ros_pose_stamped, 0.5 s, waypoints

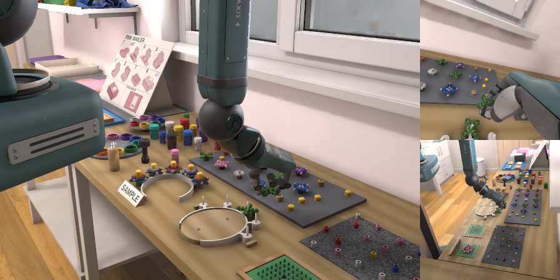R 515 -126 815, 28 26 -92, 69 -72 1, 10, tips 16 30 125, 16 67 125, 6 43 72. Camera -199 -489 1207, 77 55 -34, 58 -82 -1
pose: {position: {x: 0.5149, y: -0.1259, z: 0.8153}, orientation: {x: -0.910, y: -0.365, z: -0.185, w: 0.071}}
gripper: {position: 0.0103}
thumb: {thumb_x: 0.0155, thumb_y: 0.0297, thumb_z: 0.1246}
index: {index_x: 0.0158, index_y: 0.0667, index_z: 0.1251}
middle: {middle_x: 0.0064, middle_y: 0.0434, middle_z: 0.0717}

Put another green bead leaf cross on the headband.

pose: {position: {x: 0.4603, y: -0.1285, z: 0.7989}, orientation: {x: -0.919, y: -0.340, z: -0.185, w: 0.069}}
gripper: {position: 0.0085}
thumb: {thumb_x: 0.0154, thumb_y: 0.0304, thumb_z: 0.1241}
index: {index_x: 0.0158, index_y: 0.0658, index_z: 0.1250}
middle: {middle_x: 0.0063, middle_y: 0.0436, middle_z: 0.0712}
